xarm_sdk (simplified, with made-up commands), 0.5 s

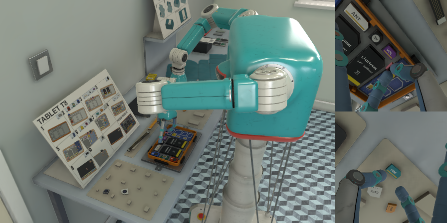R 342 -334 41, 0 0 -100, -95 30 0, 22, tips 0 -18 123, 92 0 112, 0 18 123, -96 0 108. L 351 -17 57, -1 0 -100, 98 -20 -1, 1, tips 0 8 122, 86 0 117, 0 -6 122, -84 0 117. Base. Camera 195 958 837, 13 -81 -57, -99 -15 -1
right.set_servo_cartesian([341.9, -334.0, 40.8, -179.9, 0.1, -107.7])
right.set_gripper_position(150)
right.move_thumb(0.0, -17.9, 123.1)
right.move_index(92.0, 0.0, 112.2)
right.move_middle(0.0, 17.7, 123.0)
right.move_ring(-96.2, 0.0, 108.3)
left.set_servo_cartesian([351.4, -17.1, 56.8, -179.4, 0.1, 78.5])
left.set_gripper_position(4)
left.move_thumb(0.0, 8.0, 122.4)
left.move_index(85.9, 0.0, 116.9)
left.move_middle(0.0, -6.0, 121.6)
left.move_ring(-84.2, 0.0, 117.0)
base.move(0.0, 0.0, 0.0)

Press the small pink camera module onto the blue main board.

right.set_servo_cartesian([342.1, -333.8, 40.7, -179.9, 0.1, -107.7])
right.set_gripper_position(148)
right.move_thumb(0.0, -17.4, 123.3)
right.move_index(95.9, 0.0, 108.3)
right.move_middle(0.0, 17.1, 123.2)
right.move_ring(-95.8, 0.0, 108.9)
left.set_servo_cartesian([347.1, -40.7, 43.4, -179.6, 0.4, 73.6])
left.move_thumb(0.0, 5.3, 121.1)
left.move_index(88.9, 0.0, 114.5)
left.move_middle(0.0, -2.7, 119.7)
left.move_ring(-83.8, 0.0, 117.7)
